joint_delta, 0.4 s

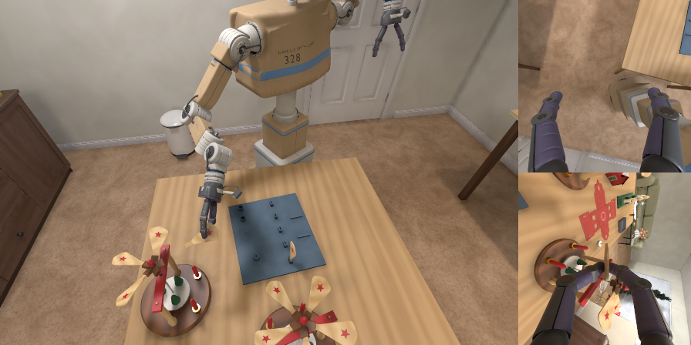R joints -2 45 14 92 -5 -53 56, 448 -698 255, 60 -63 -50, 32 -38 87, 0, tips 0 -6 145, 0 8 146. L joints 6 136 26 143 -46 30 -109, 290 300 459, 33 -11 -94, -23 -97 3, 126, tips 0 75 146, 0 -74 147. Torso joints 600. Base. Camera 882 -809 920, -57 40 -71, 61 80 -3

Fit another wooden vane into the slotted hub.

R565560458364477588461500t500515492i500477488 L501500500500500501501500 B500500500
